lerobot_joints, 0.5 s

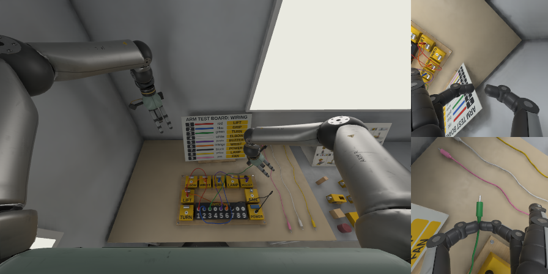R joints 80 28 -123 81 -66 -27 -72, 568 -314 65, 21 -41 -89, -78 -62 11, 0, tips 0 -9 129, 23 92 138, 0 6 131, -23 92 138. L joints 112 23 -125 67 -73 28 -13, 658 239 340, 0 -1 -100, 82 57 0, 16, tips 0 18 129, 23 -103 129, 0 -16 131, -23 -103 129. Torso joints 840. Base. Head 0 49. Camera 135 0 803, 66 0 -75, 0 -100 0
{"right_j1.pos": 80.3, "right_j2.pos": 27.6, "right_j3.pos": -122.7, "right_j4.pos": 80.6, "right_j5.pos": -65.8, "right_j6.pos": -26.9, "right_j7.pos": -71.9, "right_grip.pos": 0, "right_thumb_x.pos": 0.0, "right_thumb_y.pos": -9.4, "right_thumb_z.pos": 129.4, "right_index_x.pos": 23.0, "right_index_y.pos": 91.7, "right_index_z.pos": 137.9, "right_middle_x.pos": 0.0, "right_middle_y.pos": 5.5, "right_middle_z.pos": 130.9, "right_ring_x.pos": -23.0, "right_ring_y.pos": 91.9, "right_ring_z.pos": 137.6, "left_j1.pos": 111.6, "left_j2.pos": 22.9, "left_j3.pos": -124.6, "left_j4.pos": 67.1, "left_j5.pos": -73.0, "left_j6.pos": 28.1, "left_j7.pos": -12.6, "left_grip.pos": 13, "left_thumb_x.pos": 0.0, "left_thumb_y.pos": 17.8, "left_thumb_z.pos": 128.8, "left_index_x.pos": 23.0, "left_index_y.pos": -102.8, "left_index_z.pos": 129.1, "left_middle_x.pos": 0.0, "left_middle_y.pos": -16.3, "left_middle_z.pos": 130.9, "left_ring_x.pos": -23.0, "left_ring_y.pos": -102.9, "left_ring_z.pos": 129.0, "t1.pos": 839.7, "forward.pos": 0.0, "left.pos": 0.0, "turn_left.pos": 0.0, "pan.pos": 0.1, "tilt.pos": 48.8}

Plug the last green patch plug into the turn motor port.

{"right_j1.pos": 80.7, "right_j2.pos": 27.6, "right_j3.pos": -122.5, "right_j4.pos": 81.2, "right_j5.pos": -66.7, "right_j6.pos": -26.8, "right_j7.pos": -71.3, "right_grip.pos": 0, "right_thumb_x.pos": 0.0, "right_thumb_y.pos": -1.4, "right_thumb_z.pos": 124.4, "right_index_x.pos": 23.0, "right_index_y.pos": 86.7, "right_index_z.pos": 140.4, "right_middle_x.pos": 0.0, "right_middle_y.pos": -7.5, "right_middle_z.pos": 122.9, "right_ring_x.pos": -23.0, "right_ring_y.pos": 85.7, "right_ring_z.pos": 141.0, "left_j1.pos": 111.6, "left_j2.pos": 22.9, "left_j3.pos": -124.6, "left_j4.pos": 67.2, "left_j5.pos": -73.0, "left_j6.pos": 28.1, "left_j7.pos": -12.6, "left_grip.pos": 13, "left_thumb_x.pos": 0.0, "left_thumb_y.pos": 18.4, "left_thumb_z.pos": 128.7, "left_index_x.pos": 23.0, "left_index_y.pos": -102.6, "left_index_z.pos": 129.3, "left_middle_x.pos": 0.0, "left_middle_y.pos": -16.3, "left_middle_z.pos": 130.9, "left_ring_x.pos": -23.0, "left_ring_y.pos": -102.8, "left_ring_z.pos": 129.1, "t1.pos": 839.7, "forward.pos": 0.0, "left.pos": 0.1, "turn_left.pos": 0.0, "pan.pos": 0.2, "tilt.pos": 48.8}
